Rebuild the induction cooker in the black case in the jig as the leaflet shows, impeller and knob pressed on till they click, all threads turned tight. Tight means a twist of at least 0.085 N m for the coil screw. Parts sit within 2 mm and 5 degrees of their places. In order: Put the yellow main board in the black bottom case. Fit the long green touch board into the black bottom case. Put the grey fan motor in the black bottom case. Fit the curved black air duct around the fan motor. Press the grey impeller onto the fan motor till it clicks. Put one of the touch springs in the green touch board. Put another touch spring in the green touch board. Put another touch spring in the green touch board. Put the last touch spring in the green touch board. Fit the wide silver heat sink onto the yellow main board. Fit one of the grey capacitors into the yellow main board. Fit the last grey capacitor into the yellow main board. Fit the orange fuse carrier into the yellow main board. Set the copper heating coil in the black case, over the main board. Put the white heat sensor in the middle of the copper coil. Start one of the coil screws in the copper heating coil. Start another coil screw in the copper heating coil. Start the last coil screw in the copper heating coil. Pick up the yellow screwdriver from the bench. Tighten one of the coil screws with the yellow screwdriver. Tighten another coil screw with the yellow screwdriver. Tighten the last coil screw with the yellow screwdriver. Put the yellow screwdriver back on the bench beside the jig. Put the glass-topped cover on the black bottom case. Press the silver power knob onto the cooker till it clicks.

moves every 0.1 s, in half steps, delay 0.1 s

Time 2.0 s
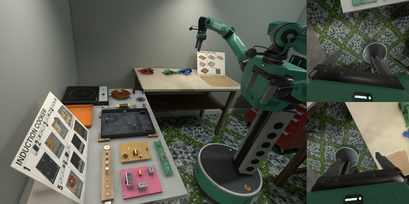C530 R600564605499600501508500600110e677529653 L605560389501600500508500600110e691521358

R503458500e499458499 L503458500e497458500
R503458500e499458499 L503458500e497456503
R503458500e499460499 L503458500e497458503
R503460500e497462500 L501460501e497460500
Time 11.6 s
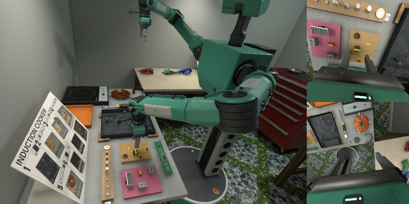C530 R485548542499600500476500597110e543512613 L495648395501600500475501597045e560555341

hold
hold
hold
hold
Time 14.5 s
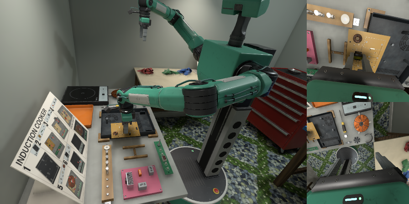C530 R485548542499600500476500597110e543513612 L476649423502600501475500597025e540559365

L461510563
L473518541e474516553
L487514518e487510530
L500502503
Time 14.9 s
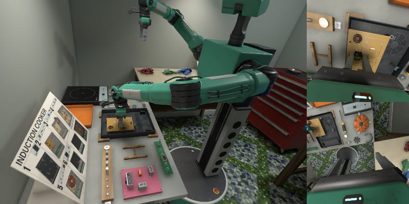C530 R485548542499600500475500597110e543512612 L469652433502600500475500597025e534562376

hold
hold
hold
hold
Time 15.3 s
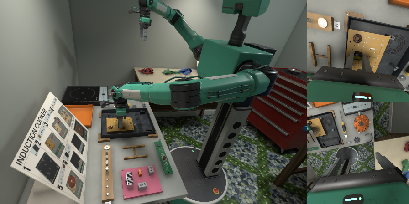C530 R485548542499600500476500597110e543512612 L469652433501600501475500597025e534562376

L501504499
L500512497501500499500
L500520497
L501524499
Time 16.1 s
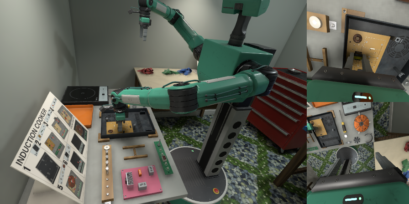C530 R485548542499600500476500597110e543512612 L469660433502600501476499597025e534568377

L501510499
L503512500
hold
L501502499
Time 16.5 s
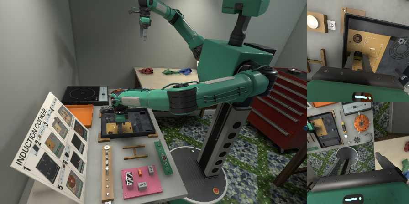C530 R485548542499600500476500597110e543512612 L469662433502600501475500597025e534569378

hold
hold
L503502500501500501517
hold
hold
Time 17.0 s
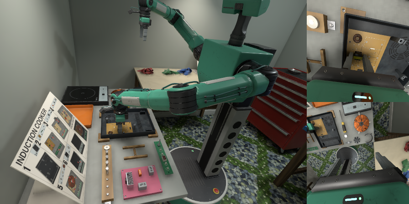C530 R485549542499600500476500597110e543512612 L469662433502600501475499597042e534569378

L503498497
L504480496500502500500
L506452497e499470493
L524442485500516500500
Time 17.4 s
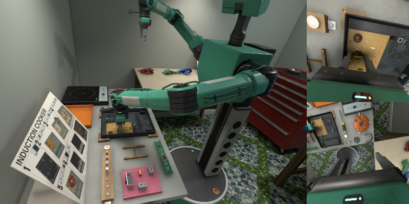C530 R485549542499600500476500597110e543513612 L469658433502600501476499597042e534566376

L556458463500538500500
L579478443500554500500
L588492439500560500500e548478423
L590498437500562500492
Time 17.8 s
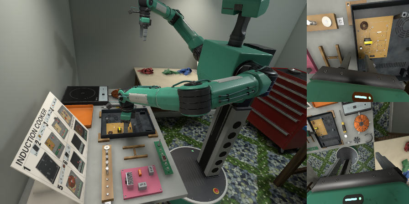C530 R485548542499600500475500597110e543512612 L484652423501600501512499599042e543559361

L591500439500564500500
L591502439501564499500
L588498439501562499500e563488433
L591500436500562500500e567486440
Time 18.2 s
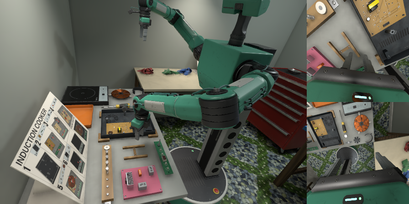C530 R485548542499600500476500597110e543512613 L503652409501600501557498582034e557556344

L591500439500562500500e570488443
L590500440499562499500e571488447
L588498439499562499500
L581500446500556500500
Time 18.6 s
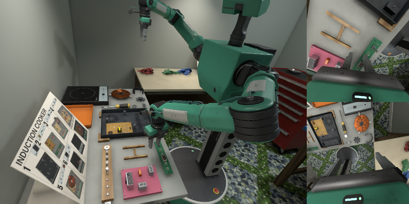C530 R485548542499600500475500597110e543512612 L523652396501600500588499547034e574553331

L564500457500544500500
L541498471499530499500
L519498488
hold
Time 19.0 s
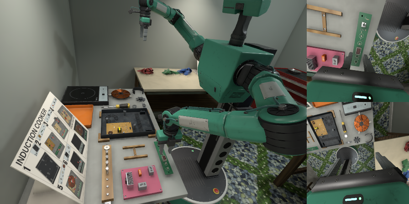C530 R485548541499600500476500597110e543512612 L532652389501600500597499525034e584553326

hold
hold
L501514501
L503530503501500501500
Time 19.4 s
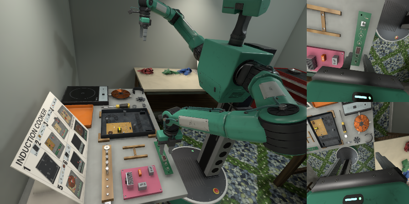C530 R485548542499600500476500597110e543512612 L532653390501600500597499525034e584553326

L503536503
L501532501
L500532500
L501528499e497530503
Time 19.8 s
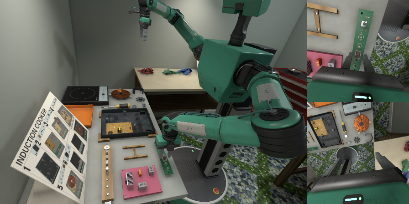C530 R485548542499600500476500597110e543512612 L532661390501600501597499525034e582558327

L503516500e504526499
Le501516501
hold
L501498501500500500466
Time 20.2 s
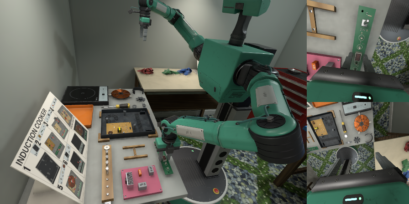C530 R485548541499600500476500597110e543512613 L532663390501600501597499525034e582561327

hold
hold
hold
L503494500
L501470501
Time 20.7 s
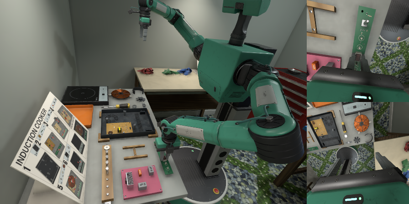C530 R485548542499600500476500597110e543512613 L532663390501600501597499525017e582561327

L497446511
L487444541
L476458570e436484532
L468480587e416496548
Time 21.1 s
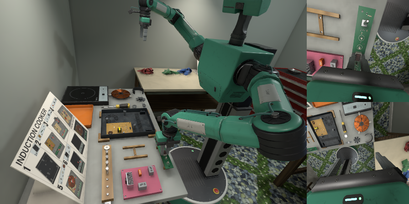C530 R485548541499600500476499597110e543512612 L530653396501600501597499525017e577557330

L465494593e414504553
L465498596e413510563
L468498593e421510563
L469498594
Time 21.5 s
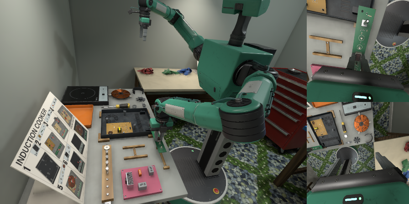C530 R484548542499600500476500597110e543512612 L522652416501600500597499525017e558558343

L468498596
L465498596
L466498594e437510581
L468500593
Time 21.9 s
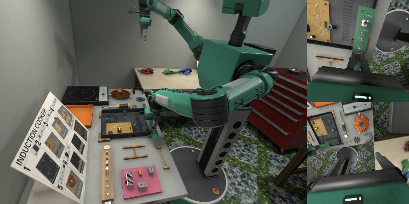C530 R485548542499600500476500597110e543512612 L514652437502600500597498525017e543561360

L468498590
L475500575
L479502556
L490502530
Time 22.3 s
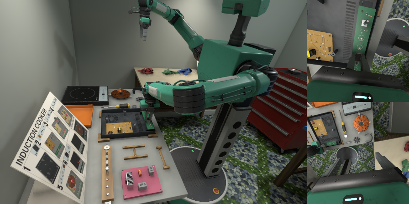C530 R485549542499600500476500597110e543512612 L508652456502600500597498525017e535565375

hold
hold
hold
hold
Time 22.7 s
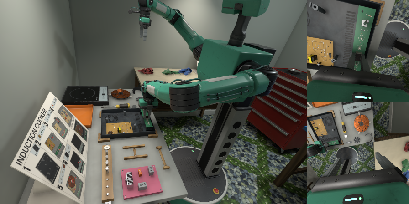C530 R485548542499600500476500597110e543512612 L507653458501600501597499525017e534565375

hold
L501512499
L501526499
L501522499e497508508
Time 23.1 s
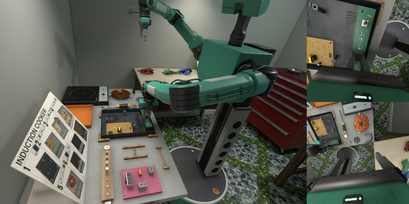C530 R485548542499600500476500597110e543512612 L507655458501600500597499525017e534567376

L501510499e499502504
L501508499
L503514500
L503510500
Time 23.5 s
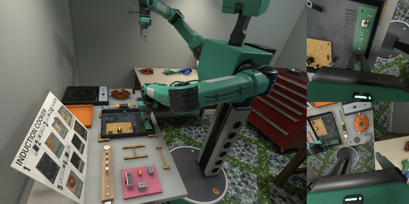C530 R485548542499600500476500597110e543512612 L507658458501600500597499525017e534568377

L501502499
hold
hold
R507528490500508500460 L501502499501500501513
R512560483500518500460 L501498499
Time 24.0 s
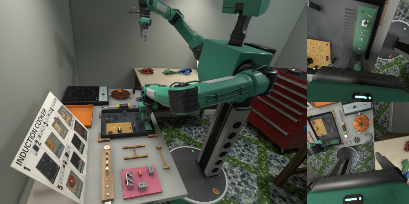C530 R485551541499600500478500598104e542513613 L507659458501600500597499525018e534568377

R516584479500524500460e482536507 L501472499
R520592475500528500460 L501440496
R522598473500530500474e477540503 L492432480500494500500
R522598473500530500500e475542500 L476442459500486500500
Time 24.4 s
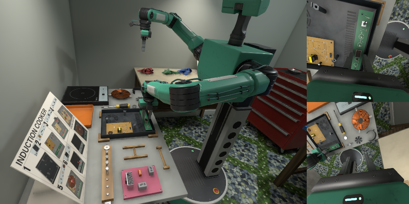C530 R488571536500600501498499600038e539521614 L505649456501600501596499527030e535562374

R520602472500530500500e475534497 L460466433500478500500
R519600471499530501500e473532493 L449488416500474500494
R519600473499530501500e472534491 L446502407500472500500
R520598475499528499500e468542490 L446502410500472500500
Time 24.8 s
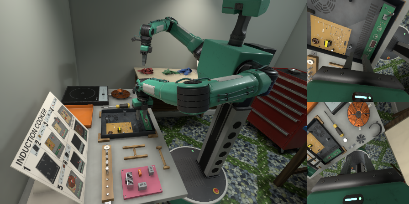C530 R492595530499600501522499598038e533528613 L495645439501600501590499544024e540560364

R520598475499528499500e465540484 L447500412500472500500
R520600475500530500500e464530477 L446500410500470500500
R519600473500530500500e461540474 L443500407499470501500
R519598473499530501500e462552475 L445500409499472501500
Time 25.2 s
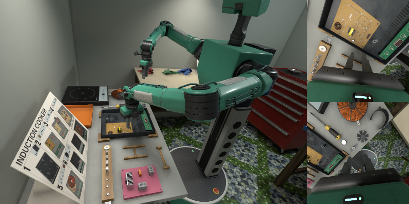C530 R495617525500600501543499590038e525537609 L482646420501600501578499563024e545560358

R519600476499530501500e464546474 L445500409500470500500
R519598476500530500500e461538466 L447500412500470500500
R519600473500530500500e458540460 L446500410499472501500
R517596475500528500500e464552466 L447500414499474501500
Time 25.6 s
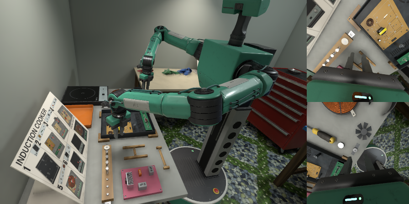C530 R499640519500600500562499578038e517546602 L469647400501600501562499579024e546562356

R514582480500522500500e475560477 L457498427499476501500
R511564489499516501500e485552481 L468498447499482501500
R506532494 L485498473500492500500
R504508499
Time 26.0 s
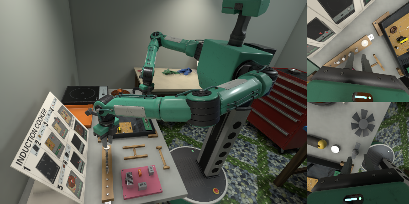C530 R501654516500600500571500570038e513556598 L462647388501600501551499586024e545564357

L503498500499500501500
R503498500500500500500
hold
R500500500
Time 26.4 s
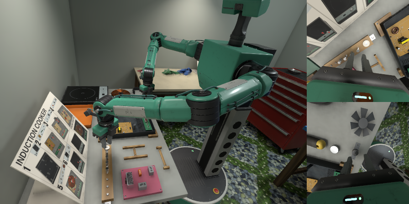C530 R501654516500600500571500570038e513556598 L462647388501600500551499586024e545564357

R496514496
R493532493
R493538496
R494534497
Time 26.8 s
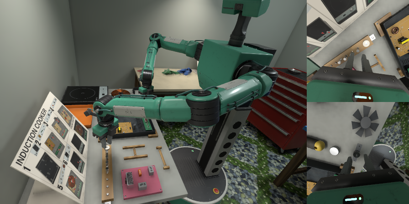C530 R499660515500600500571500570038e511559595 L462647388501600500551499586024e545564357

R499528496
R501522499
R503512500
hold
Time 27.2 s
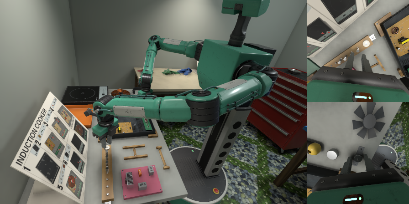C530 R499665515500600500571500570038e510562594 L462647388501600500551499586024e545564357

hold
R501498499501500501462
hold
hold
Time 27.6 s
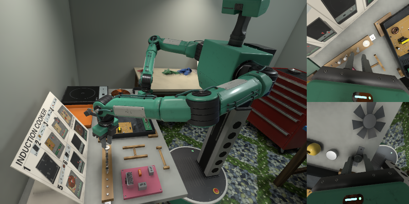C530 R499665515500600501571500570025e510562593 L462647388501600500551499586024e545564357

hold
R501494501
R501470501
R499442496e503470506
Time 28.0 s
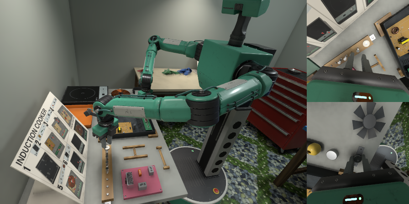C530 R498663515500600501571500570024e511561594 L462647388501600500551499586024e545564357

R487428484e496462496
R469428468e488464481
R451454450e471478453
R437480436
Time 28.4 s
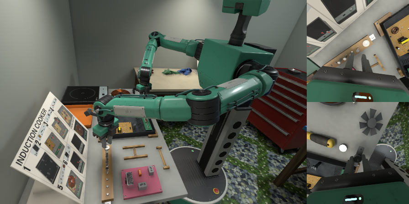C530 R492650509500600501571500570024e508554590 L462647388501600500551499586024e545563358

R430496428
R430500428
R432498430e467508420
R433498431e470508420
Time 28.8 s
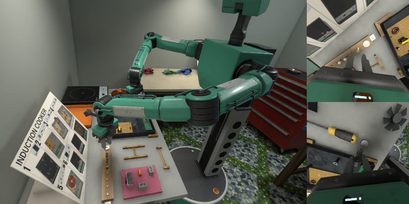C530 R476649493501600501571499570024e500555574 L461647388501600500551499586024e545564357

R432496430e474512419
R433498431e480516419
R433500431e483520416
R432500430e486524411
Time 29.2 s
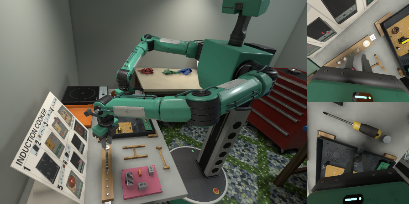C530 R461649478501600501571499570024e495558556 L462647388501600500551499586024e545563357

R436512434e491532411
R441524443e495542412
R461534463e501538435
R483540483e503536460
